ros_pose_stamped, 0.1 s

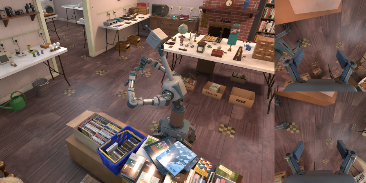R 541 -71 588, 36 0 -93, 93 0 36, 96. L 542 155 523, 25 -20 -95, 89 -34 31, 96. Base. Camera -206 1708 1637, 32 -76 -56, -92 -39 0
right_pose: {position: {x: 0.5408, y: -0.0708, z: 0.5877}, orientation: {x: 0.695, y: 0.695, z: 0.130, w: 0.131}}
right_gripper: {position: 0.0960}
left_pose: {position: {x: 0.5419, y: 0.1545, z: 0.5233}, orientation: {x: 0.819, y: 0.551, z: 0.048, w: 0.154}}
left_gripper: {position: 0.0958}
base: {forward: 0.0000, left: 0.0000, turn_left: 0.000}

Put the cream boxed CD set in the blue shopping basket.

right_pose: {position: {x: 0.5405, y: -0.0706, z: 0.5884}, orientation: {x: 0.695, y: 0.695, z: 0.130, w: 0.131}}
left_pose: {position: {x: 0.5416, y: 0.1482, z: 0.5427}, orientation: {x: 0.790, y: 0.591, z: 0.070, w: 0.145}}
base: {forward: 0.0000, left: 0.0001, turn_left: 0.000}
